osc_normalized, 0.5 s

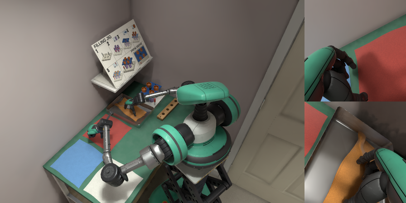R 624 68 19, 0 1 -100, 98 18 0, 63, tips 15 -6 125, 15 101 125, 7 43 74, -10 40 66, -21 39 59. L 539 385 61, 3 -3 -100, -84 -54 -1, 36, tips 15 -12 124, 15 -81 125, 6 -43 74, -10 -40 66, -22 -39 59. Base. Camera -395 659 1273, 56 -44 -70, -61 -79 1

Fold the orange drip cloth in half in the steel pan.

[-0.056, -0.004, 0.004, -0.001, 0.001, 0.156, -0.32, 0.000, 0.000, -0.006, 0.000, 0.000, 0.000, 0.000, 0.000, 0.000, 0.000, 0.000, 0.000, 0.000, 0.000, 0.000, 0.000, 0.000, 0.000, 0.000, 0.000, 0.000, 0.26, 0.000, 0.000, 0.000, 0.000, 0.000, 0.000, 0.000, 0.000, 0.000, 0.000, 0.000, 0.000, 0.000, 0.000, 0.000, 0.000, 0.000, 0.000]
